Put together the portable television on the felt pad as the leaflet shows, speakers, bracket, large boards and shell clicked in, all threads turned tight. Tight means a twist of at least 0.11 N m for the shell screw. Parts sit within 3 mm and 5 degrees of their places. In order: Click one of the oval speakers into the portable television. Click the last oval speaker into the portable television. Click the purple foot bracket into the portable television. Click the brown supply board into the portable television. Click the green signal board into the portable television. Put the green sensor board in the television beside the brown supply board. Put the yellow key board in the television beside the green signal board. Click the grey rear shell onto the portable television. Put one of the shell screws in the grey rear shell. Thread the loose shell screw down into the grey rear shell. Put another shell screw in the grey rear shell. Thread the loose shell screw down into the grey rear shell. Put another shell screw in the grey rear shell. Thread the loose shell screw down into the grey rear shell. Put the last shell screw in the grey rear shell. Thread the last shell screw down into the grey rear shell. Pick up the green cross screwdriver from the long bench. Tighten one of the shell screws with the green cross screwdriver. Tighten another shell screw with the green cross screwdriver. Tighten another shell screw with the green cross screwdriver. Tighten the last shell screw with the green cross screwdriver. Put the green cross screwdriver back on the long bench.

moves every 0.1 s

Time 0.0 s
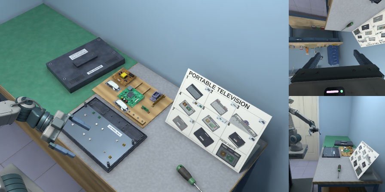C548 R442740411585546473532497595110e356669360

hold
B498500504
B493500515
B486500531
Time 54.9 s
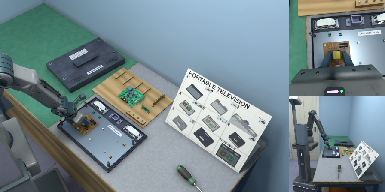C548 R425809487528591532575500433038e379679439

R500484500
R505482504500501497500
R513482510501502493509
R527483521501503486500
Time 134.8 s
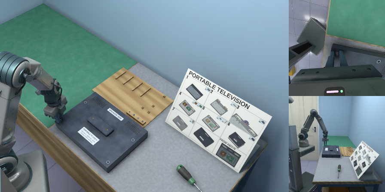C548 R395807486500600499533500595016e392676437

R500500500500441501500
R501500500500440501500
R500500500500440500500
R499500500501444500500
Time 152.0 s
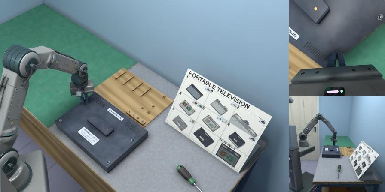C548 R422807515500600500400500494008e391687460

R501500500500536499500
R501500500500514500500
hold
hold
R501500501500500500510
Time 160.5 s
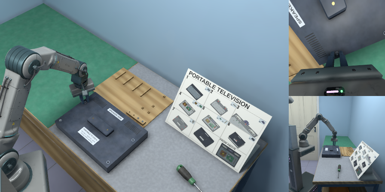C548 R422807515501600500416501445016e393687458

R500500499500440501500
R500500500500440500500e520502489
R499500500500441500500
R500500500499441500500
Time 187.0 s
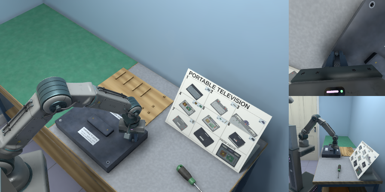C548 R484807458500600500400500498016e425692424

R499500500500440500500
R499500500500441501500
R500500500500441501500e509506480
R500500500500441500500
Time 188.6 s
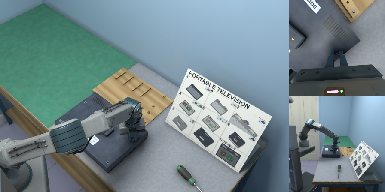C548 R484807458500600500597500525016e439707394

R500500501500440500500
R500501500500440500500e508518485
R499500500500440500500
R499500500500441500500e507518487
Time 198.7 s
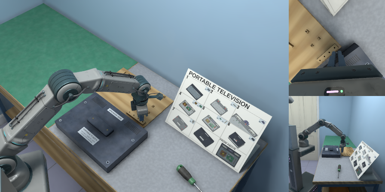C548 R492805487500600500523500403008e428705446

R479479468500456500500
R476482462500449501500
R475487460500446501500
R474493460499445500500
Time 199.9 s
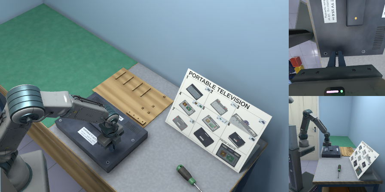C548 R462799439501600500558500581008e411679404

R479504468500455500500e489495471
R485503476500467501500e491497480
R491502486500480501500e494498489
R496501494500491500500e497499495
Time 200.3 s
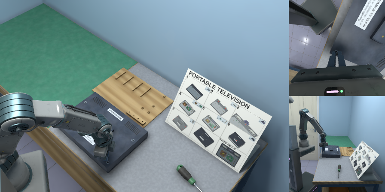C548 R456801430500600501520500598008e407678395

hold
hold
hold
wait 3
R502503499
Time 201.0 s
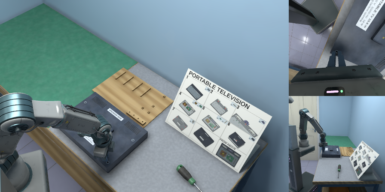C548 R456801430500600500520499598008e407678394

R503506498
R504508499499500501500
R503509499
R501509500
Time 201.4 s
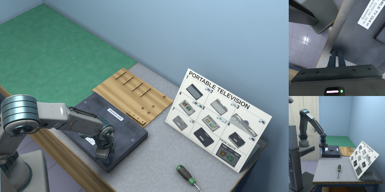C548 R457804429499600500520501598008e410680394

R500509500
R500508500
R500506500
hold
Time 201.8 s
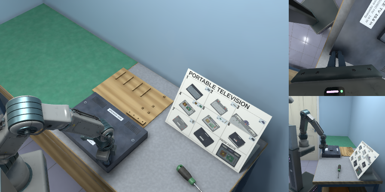C548 R457807429499600500520501598008e413681395

hold
R500500500500523500500
R500500500500547499500
R500500500500559499500
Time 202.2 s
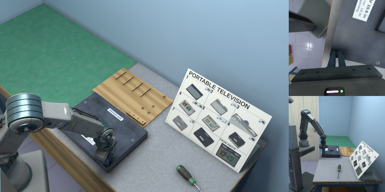C548 R457807429500600500549500587008e412680398

R500500500500559500500
R500500500500559500500
R500500500499560500500
R500500500499560500500
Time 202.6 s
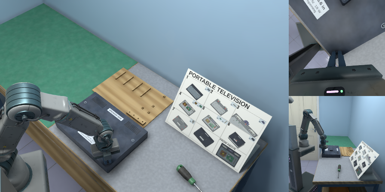C548 R458807429500600500598500521008e409678406

R500500500500560500500e497499514
R500500500500559500500
R500500500500559500500
R500500500499559500500
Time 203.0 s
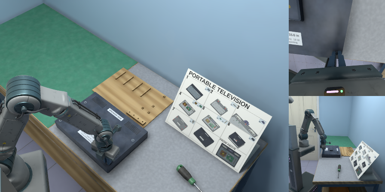C548 R458807429500600500581500441008e408678412

R499500500499560500500
R499500500500560500500
R499500500500559500500
R499500500500559500500e497501513
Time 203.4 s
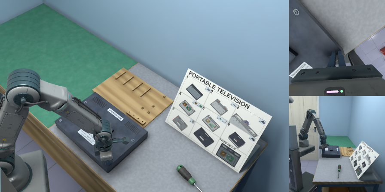C548 R458807429500600500510500400008e406677419

R499500500500560500500
R499500500500560500500
R500500500499559500500
R500500500499559500500
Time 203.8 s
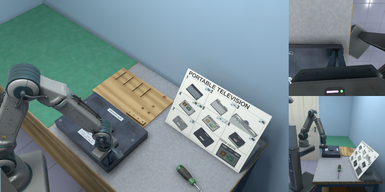C548 R458807429500600500432500427008e405678425

R500500500500560500500
R500500501500560500500e497503515
R500500501500559500500
R500500501500559500500
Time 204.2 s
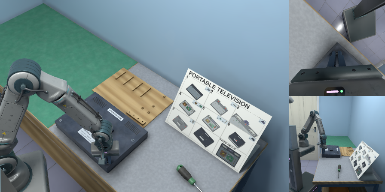C548 R457807429500600500400500503008e403679432

R500500501500559500500
R500500501499560500500
R500500500499556500500
R500500500500536500500
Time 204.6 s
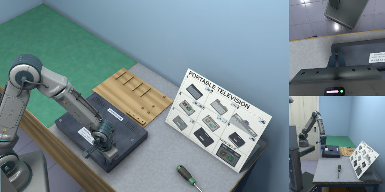C548 R457807429499600500434500576008e402682441

R500500500500514499500
hold
R500500501500500500500
hold
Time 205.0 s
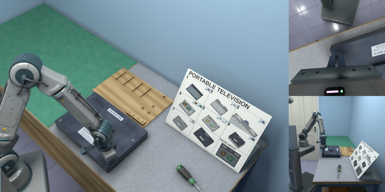C548 R457807429500600500445500583008e401682442

hold
R500500501500499500510
R500500501500499500508
R500500500
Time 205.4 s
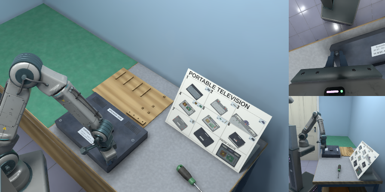C548 R457807430500600499444500583016e401682442

hold
R500500499500496500500e502498494
R500500500500477500500
R500499500500455500500
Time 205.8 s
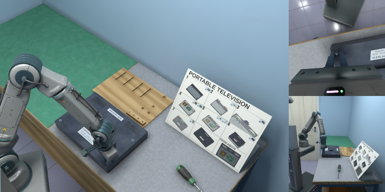C548 R457807429500600499428500570016e402681440

R500499500501443500500
R500500500501441500500
R500500499500441500500
R500500500500440500500
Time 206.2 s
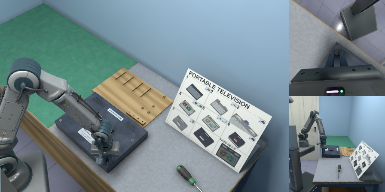C548 R458807429500600500400500493016e403679433

R499500500500440501500
R500500500500440501500
R500499500500441500500e504497480
R500499500501441500500
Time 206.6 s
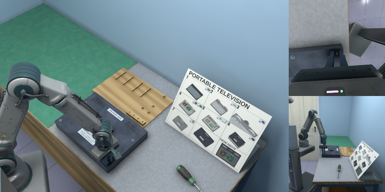C548 R457807429500600499439499421016e405678425

R500500500501441500500
R500501500500440500500
R500500500500440500500
R500500500500441500500
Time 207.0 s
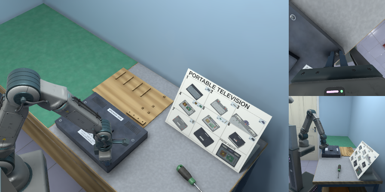C548 R458807429500600500519500402016e406677419

R500500500500441500500
R499500500500441501500
R499500500500440501500
R500500500500440500500e504502481
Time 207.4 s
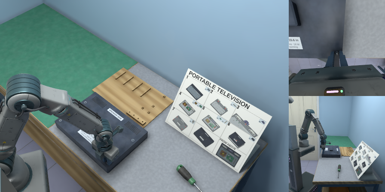C548 R457807429500600500586500450016e408678413

R500500500500441500500
R500500499501441500500
R500500500501441500500
R500500500500440500500
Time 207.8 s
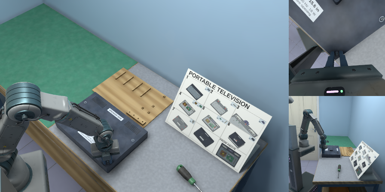C548 R457807429500600500595500531016e409678405

R500500501500440500500
R500500500500441500500
R500500500500441501500
R500500500500444501500e507506479
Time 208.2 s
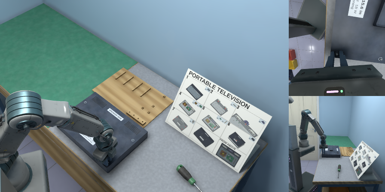C548 R457807429500600500550501587016e411680399

R500500500500464500500
R500500499501486500500
hold
R500500501500500500500
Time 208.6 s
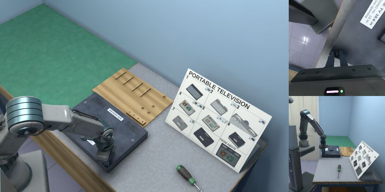C548 R457807429499600500519500598016e413681394

hold
hold
R500500500500500500484
hold
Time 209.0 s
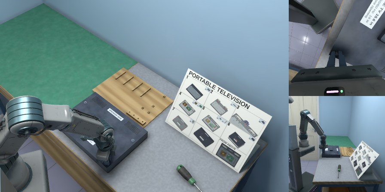C548 R457807429499600500519500598008e413681395

hold
hold
R500500500500504500500
R500500500500524500500
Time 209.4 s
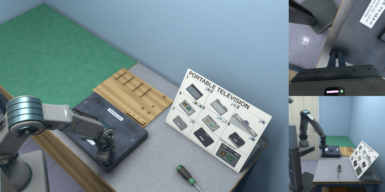C548 R457807429499600500524500597008e413681395

R500500500500545500500
R500500500500557500500
R500500500499559500500
R500500500499560500500
